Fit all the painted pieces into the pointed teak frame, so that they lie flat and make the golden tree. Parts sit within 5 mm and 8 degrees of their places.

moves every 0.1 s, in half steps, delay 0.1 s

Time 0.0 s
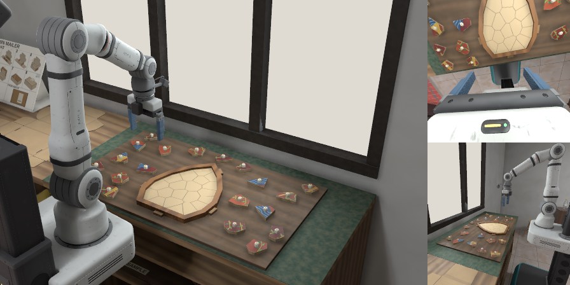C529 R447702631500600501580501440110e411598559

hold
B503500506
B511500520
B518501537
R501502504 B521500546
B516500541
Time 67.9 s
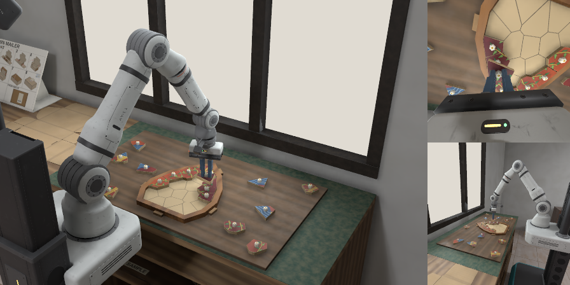C529 R495752643501600502403500526013e456619604

R477536415499538502500
R489536449500524500500
R494528478
R498514493498502499500
R500506500
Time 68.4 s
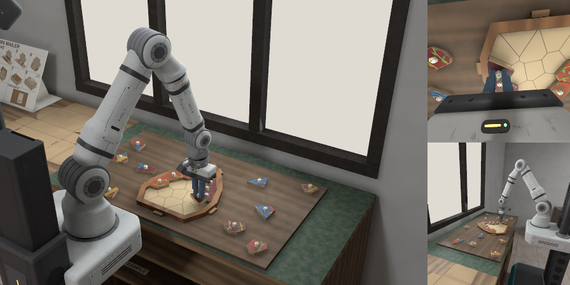C529 R489759625501600501415500553013e458618598

hold
hold
hold
R500502500
R502506501
R501510502
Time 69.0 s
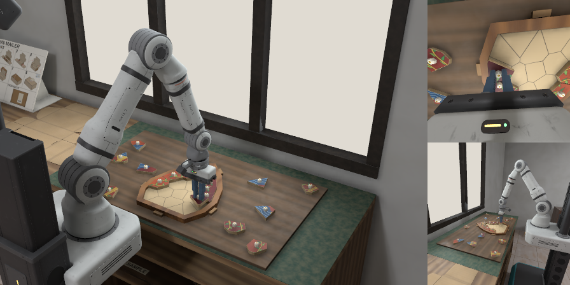C529 R489760625501600500415500553013e459618599

R501512502
R500512500
R498512499
R501512498
R504510501
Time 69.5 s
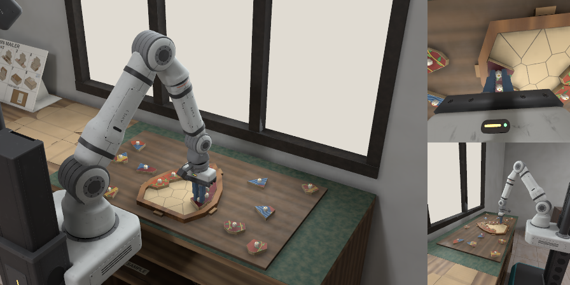C529 R489763625501600500415500553013e460620601

R506508500
R504504501
hold
hold
R500500500500500500513
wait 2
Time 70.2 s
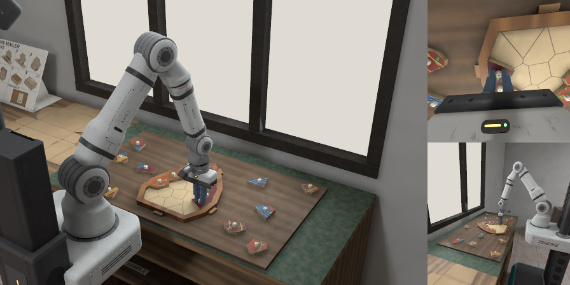C529 R490764625500600500415500553013e462621601

hold
R500500500
hold
R500498500
R500488500
R499474502500498500500
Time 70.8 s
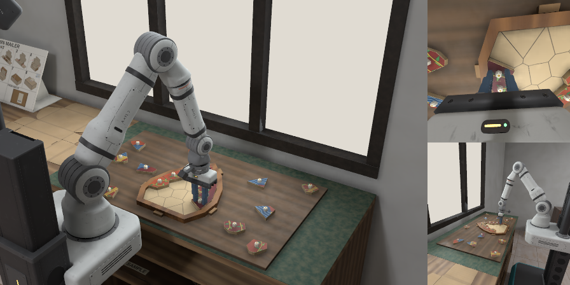C529 R490764625500600500415500553026e462621602

R494454509500496500500
R485448527500488500500
R465460553500478500500
R450480578500466500500
R434492600500456500500
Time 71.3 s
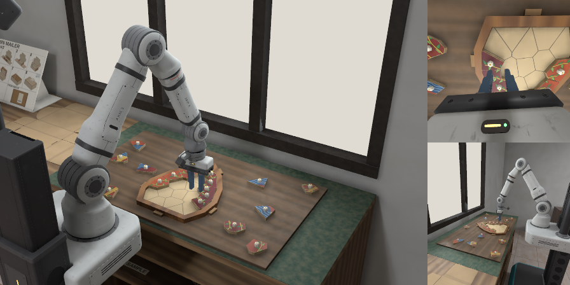C529 R486754632501600501410500543026e454616600

R426498615500450500500
R422500620500448500500
R422502622499446502500
R420502622501446502500
R420502622502446501500
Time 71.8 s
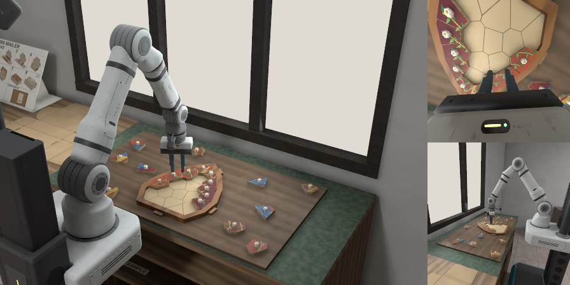C529 R467754661500600500400500500026e443619614

R420500622502446501500
R422500622500446500500
R422502622501448502500
R422502620501448502500
R422502620502448501500
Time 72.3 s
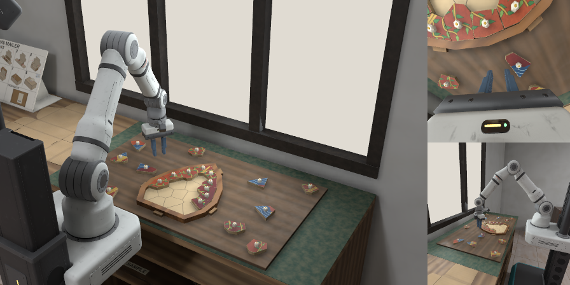C529 R448754692500600500411500455026e432628629

R422502622502446501500
R422506620500446500500
R426512613500450500500
R434528600502456501500
R448542579502466501500
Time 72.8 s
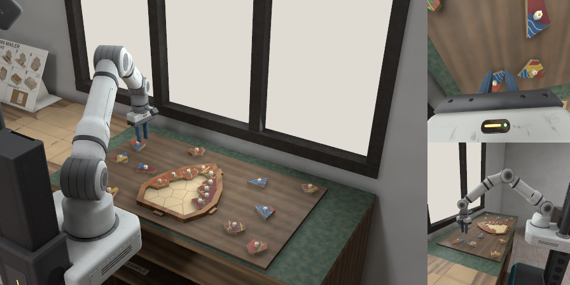C529 R428755722500600500440500420026e421644644

R468550549502478501500
R485544525502488501500
R495530509
R499516502
hold
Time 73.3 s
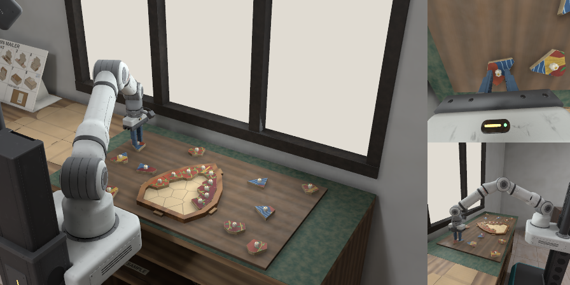C529 R422765731500600501452501412026e417659652

hold
hold
R500500500500500500480
hold
hold
hold
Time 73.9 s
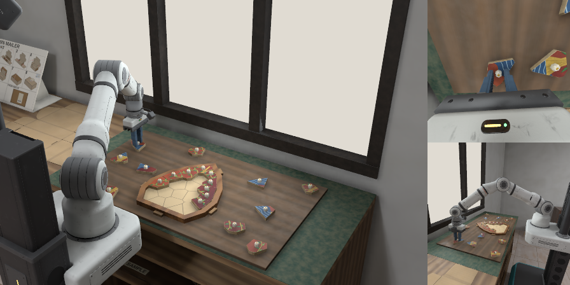C529 R423766731500600501452501412018e417660652

hold
hold
hold
R501492498
R501482496
R504460485500504500500
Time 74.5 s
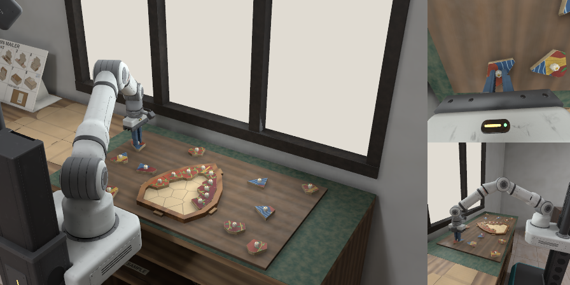C529 R423765731500600501452501412013e417659652

R509442467500508500500
R518436434500512500500
R526446401498518501500
R535466377498522501500
R538482365498524499500
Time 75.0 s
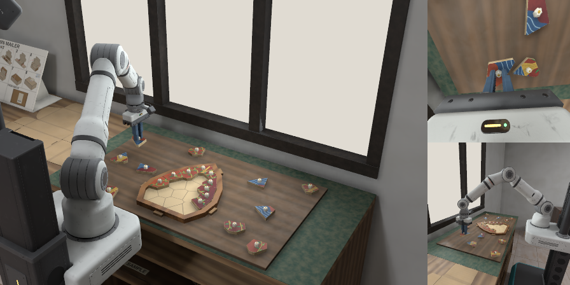C529 R427752716499600501443500418013e419643643

R537494361498526499500
R537498361500526500500
R540500359500526500500
R540498359498526499500
R540496359498526499500
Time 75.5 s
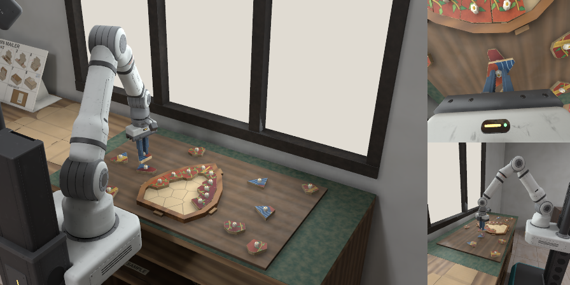C529 R436752681500600501426501433013e424623625

R537498361498524499500
R536506367498524499500
R533514376498522499500
R528526404500518500500
R520536433500512500500
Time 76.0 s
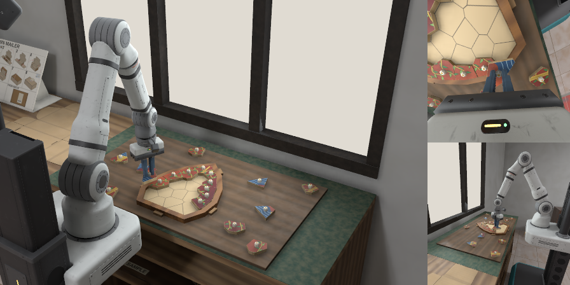C529 R445753647500600501414500449013e429613610

R510536463498508499500
R504524486
R501510496
hold
R500500500
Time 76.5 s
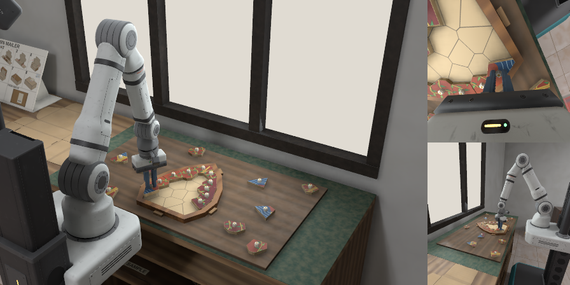C529 R446760641500600500412500453013e434615611

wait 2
R500502500
R499506502
R499510502
R500512500
R501512498
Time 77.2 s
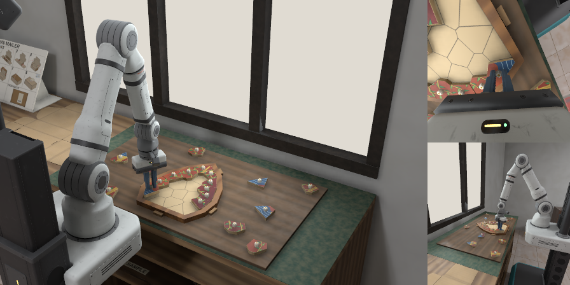C529 R446761641500600500412500453013e434616613

R500512500
R498512501
R496510501
R493508502
hold
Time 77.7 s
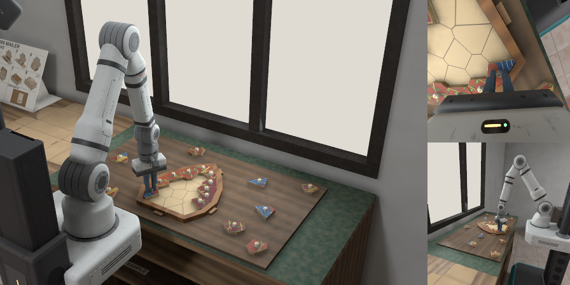C529 R446764641500600500412500453013e435618615

hold
hold
R500502500502500501513
hold
hold
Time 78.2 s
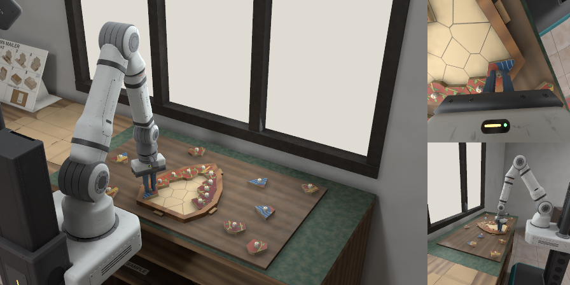C529 R446764641500600501412501453019e435618616

hold
R500498500
R500490500
R499482504
R496466515500502500500
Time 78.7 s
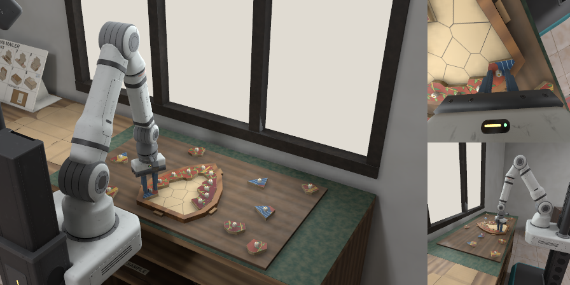C529 R446763641500600501412501453026e435618615

R493458533500504500500
R487464565500506500500
R480480592500510500500
R473496615498512501500
R471506625499512502500
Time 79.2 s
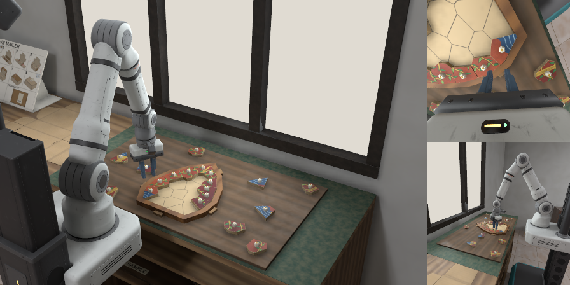C529 R442756656500600501409501458026e430615614

R472520621500512500500
R476532607502512501500
R483542578502508501500
R489544551502506501500
R494532523
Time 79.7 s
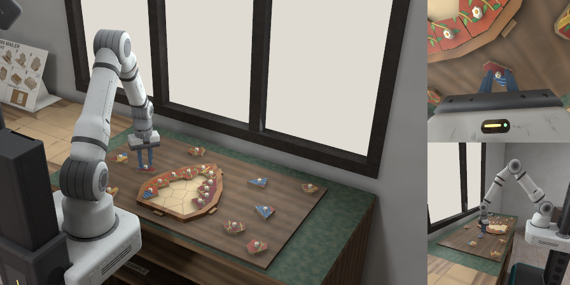C529 R437763682499600500406500466026e426627630

R498518508
hold
hold
hold
R500500500500500500480
hold
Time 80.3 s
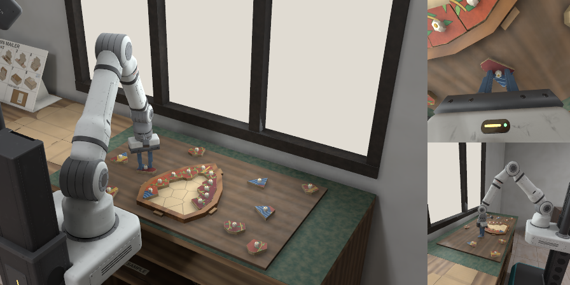C529 R436766684499600501405500467026e426631633

hold
hold
hold
hold
R500498500
R500490500
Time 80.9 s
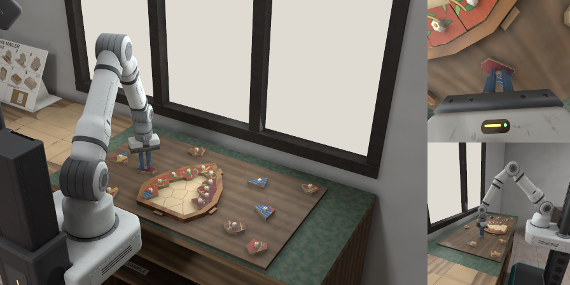C529 R436766684499600501405500467013e426631634

R503478497500496500500
R510456486500486500500
R522438471500470500500
R539434446498446499500
R553446425498426499500
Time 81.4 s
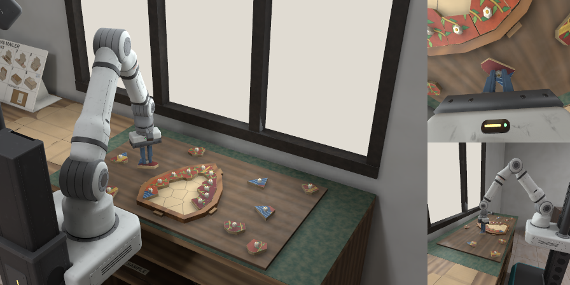C529 R439757680499600501411500454013e427626628

R561470411498412501500
R567488404498404501500
R569498403498400499500
R569498403500400500500
R567498402500400500500
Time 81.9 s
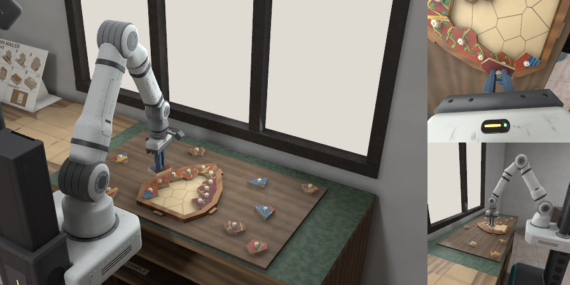C529 R455751657500600500470500404013e434616613

R570500401498400499500
R569500403499400498500
R569500405501400498500
R566506408500404500500
R560516415498412499500
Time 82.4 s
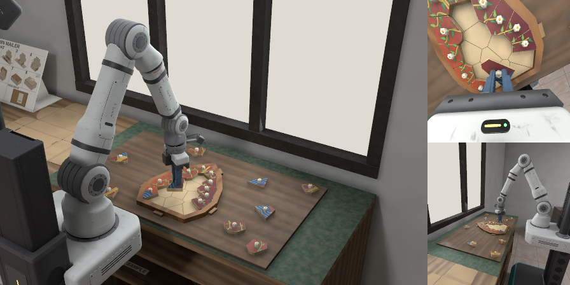C529 R472751632500600501553500415013e443612600

R547530434498432499500
R531540454501454498500
R516534477500476500500
R506522491500490500500
hold
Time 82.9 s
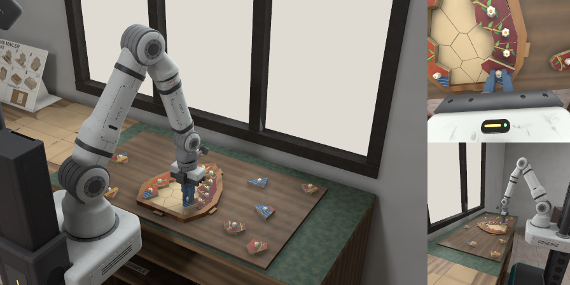C529 R481759620500600501584500446013e454615597

hold
R500500500
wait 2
R500502500
R500506500
R500510500
R500512500
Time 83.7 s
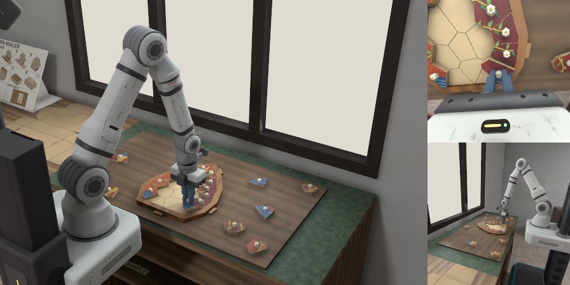C529 R481760620501600501585500447013e455616598

R500512500
R500512500
R501512498
R501510496
R501508496
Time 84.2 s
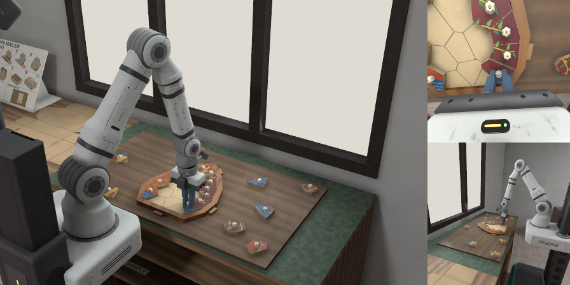C529 R481763619501600501585500447013e457618600

hold
hold
R500500500500500500513
hold
hold
hold
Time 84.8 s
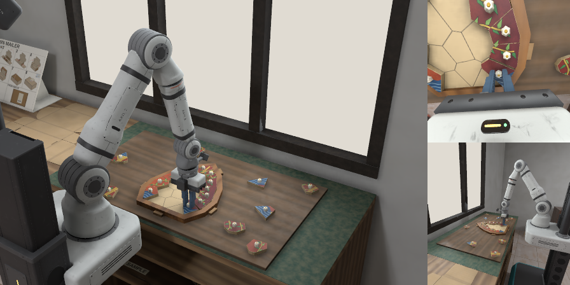C529 R481764619501600501585500447020e458618600

hold
R501492498
R501482498
R506464500
R518452501500504500500
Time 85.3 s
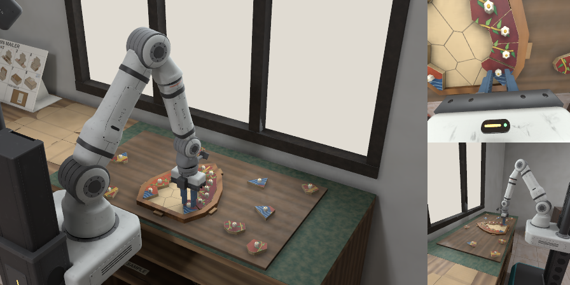C529 R481762619501600501585500447026e457617599

R548458500500512500500
R577476498500520500500
R608492498500526500500
R627500497500530500500
R638500495498532499500
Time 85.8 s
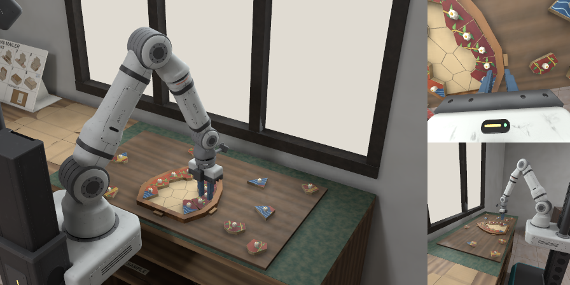C529 R499755619501600501576500435026e459616593

R642502496498534499500
R642504496501534498500
R638508495501534498500
R623520496501530498500
R602534498501526498500
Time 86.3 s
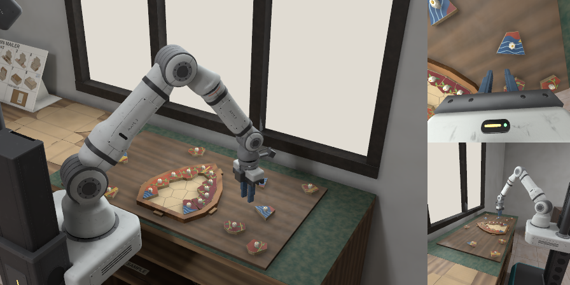C529 R534755617500600500554500416026e476627591

R568546500501518498500
R539548500
R515536500500504500500
R504520501
R500508500
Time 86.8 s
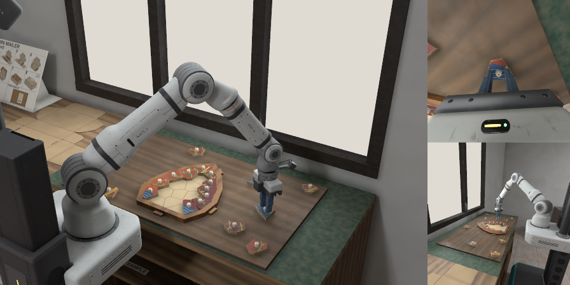C529 R547765617500600501544500410026e488640592

hold
hold
hold
R500498500501500498480
hold
hold
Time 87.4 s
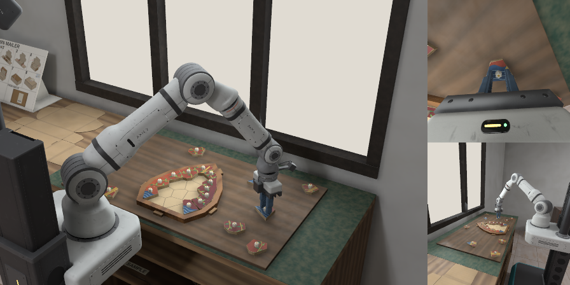C529 R547766617501600501544500410026e488641592

hold
hold
hold
hold
R498492499
R496482501500498500500
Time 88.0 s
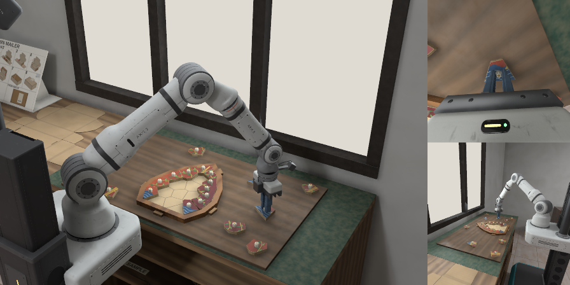C529 R547766617501600501544500410013e488641592

R482460504500496500500
R461440506499494502500
R427434510499488502500
R395446513500482500500
R373468518500478500500
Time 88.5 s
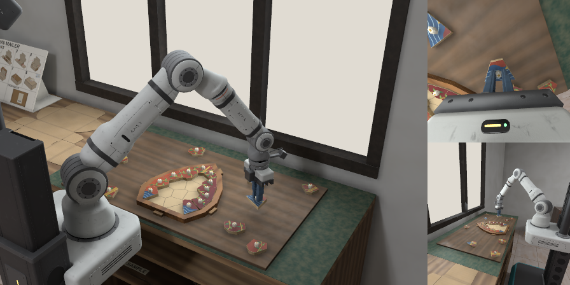C529 R536754619501600501550500413013e480631591

R362486519500476500500
R356496520499476502500
R356498520499476502500
R356498520499474502500
R356498520499474502500
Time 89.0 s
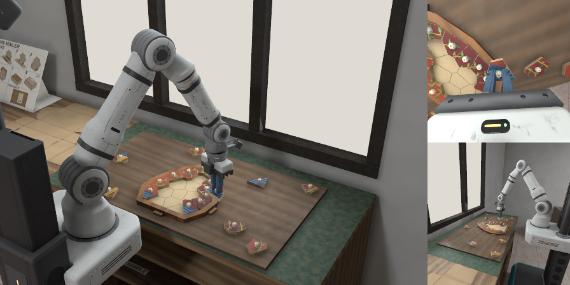C529 R501751624501600501566500425013e461617594

R356498520500476500500
R356500522500476500500
R362506519499476502500
R373516518499478502500
R401530513501484502500
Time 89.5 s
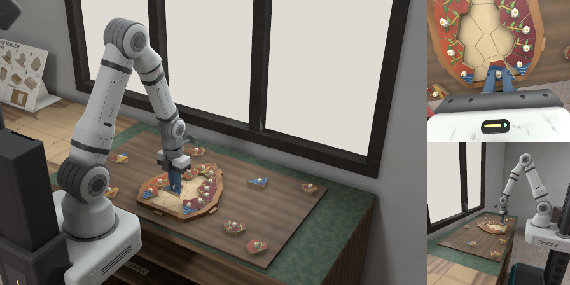C529 R466752629502600500581499441013e443610598

R433538511501488502500
R465534507
R487522503
R496510501
hold
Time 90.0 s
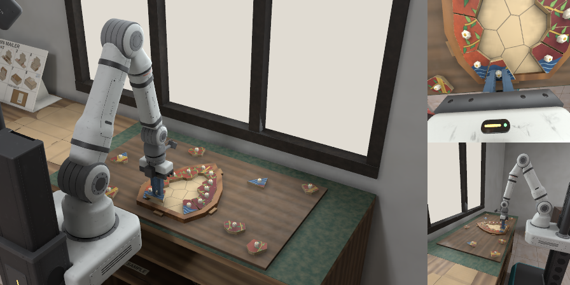C529 R454759630501600501585500447013e439613606

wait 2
R502500501
R502504501
R502508501
R500512500501502498500
R500512500
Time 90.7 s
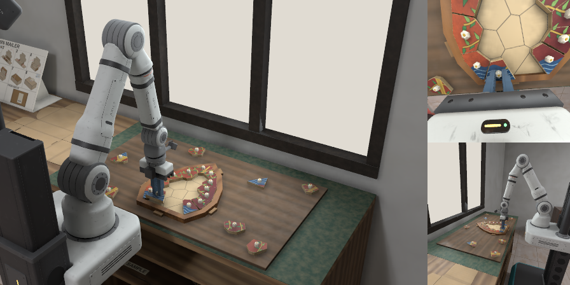C529 R454760631500600501585500447013e440614607

R499512498500500500500
R500512500
R498512499
R494510500
hold
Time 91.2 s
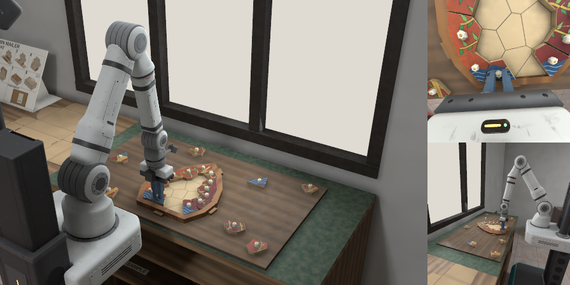C529 R454764631501600501584500446013e441616610

R500500500
hold
hold
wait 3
R500498500500500500513
hold
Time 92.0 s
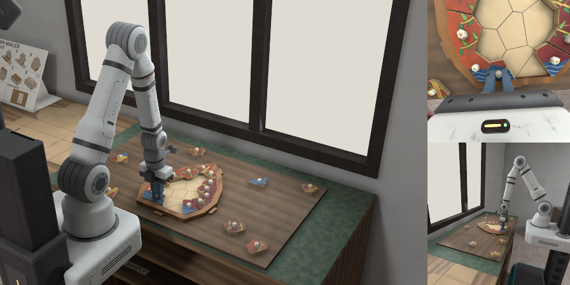C529 R453764631501600501584500446013e441616611

hold
hold
hold
R500494500
R500486500
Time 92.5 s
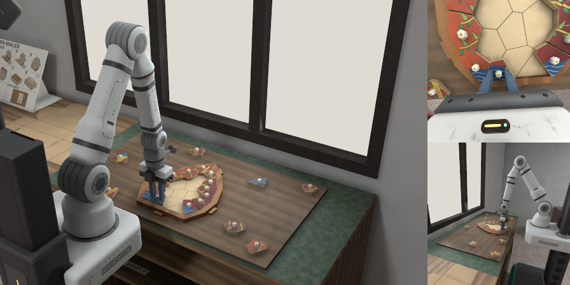C529 R453764631501600501584500446026e441616610

R512470503
R528454510500502500500
R559452520500504500500
R585468529500506500500
R610486538500508500500
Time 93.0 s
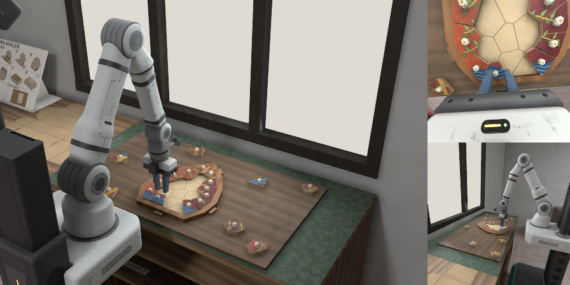C529 R459756633501600501584500445026e440612603

R624496541500510500500
R629500543500510500500
R631502543500508500500
R633502544499508498500
R633502544499510498500
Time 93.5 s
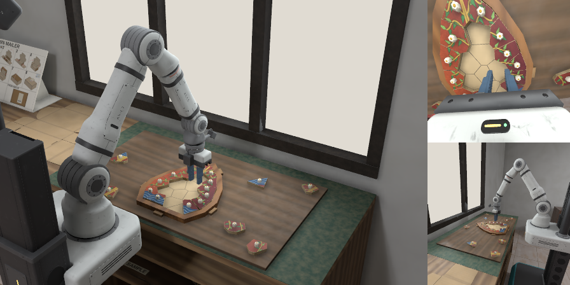C529 R489754643500600501579501439026e454619605

R631502545501510498500
R631502545500510500500
R629504545501508498500
R629508543501508498500
R616522539501508498500
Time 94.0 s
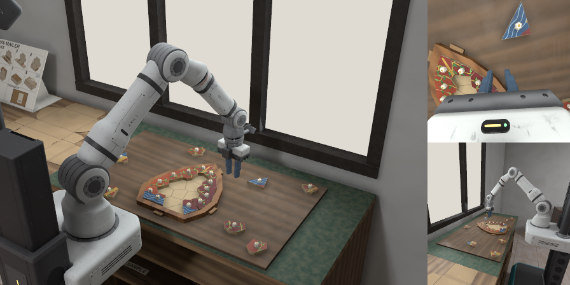C529 R523754654500600500574500433026e471634610

R599536533501508498500
R567546522
R538548514
R514538508
R505522503
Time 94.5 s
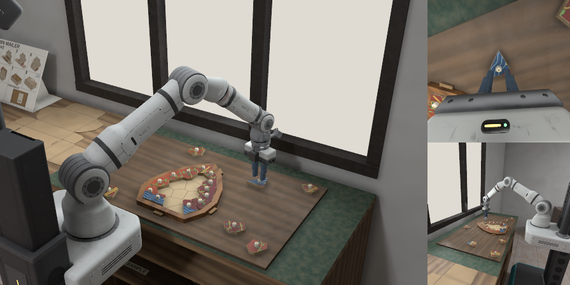C529 R544762661501600500571500429026e483653614

R500508500
hold
R498500499
hold
hold
R500500500500502500480
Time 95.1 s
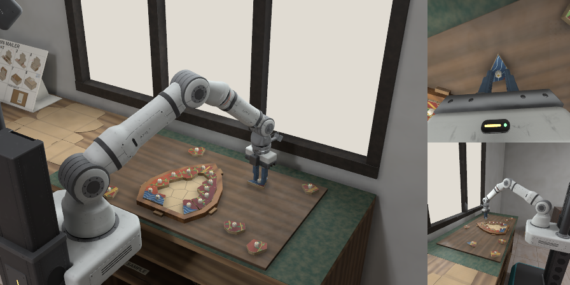C529 R545766661501600501571500430026e484655615

hold
hold
hold
hold
hold
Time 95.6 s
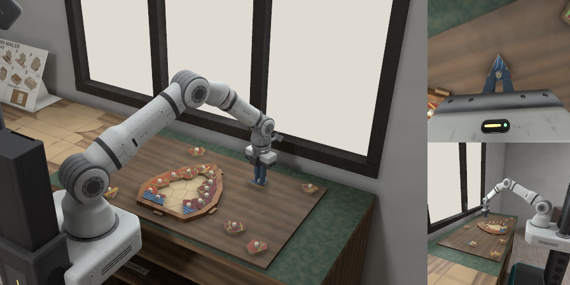C529 R545766661501600500570500429013e484655615

R500496500
R498488499500498500500
R493472496500494500500
R480450489500482500500
R461436477499464502500
R432438461499438502500
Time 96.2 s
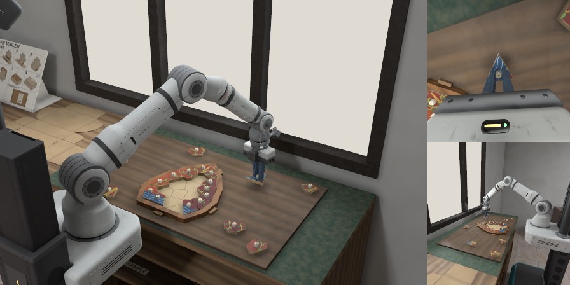C529 R542759660501600501576499435013e482651614

R408456449499418502500
R394476441499406502500
R388492437499402502500
R387498435499400502500
R389498435499398502500
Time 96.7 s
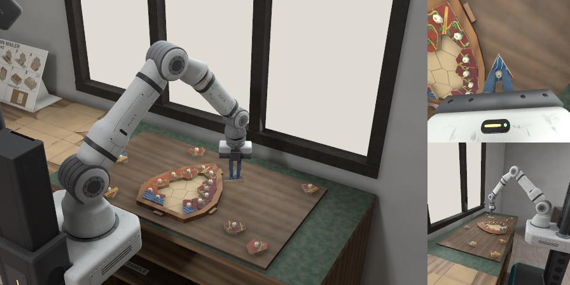C529 R518752646501600501600499504013e469629606

R388498437498398499500
R386498437498398499500
R386498437500400500500
R389500435499400502500
R394506439499404502500
